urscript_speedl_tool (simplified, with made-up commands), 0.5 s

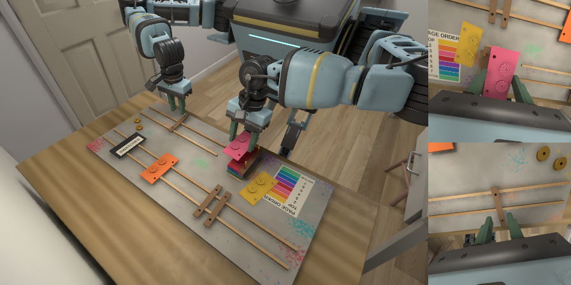R -139 481 637, -1 100 0, -86 -1 51, 31. L 73 458 445, -12 98 -12, -78 -2 63, 54. Base. Camera 561, -1 72 70, 100 2 0

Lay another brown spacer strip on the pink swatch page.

right: speedl(in_tool([0.000, 0.000, 0.000, 0.00, 0.00, 0.00]), a=5)
right: rq_move(183)
left: speedl(in_tool([-0.004, -0.033, 0.013, 0.00, 0.00, 0.00]), a=5)
left: rq_move(141)
set_base([0.000, 0.000, 0.000])
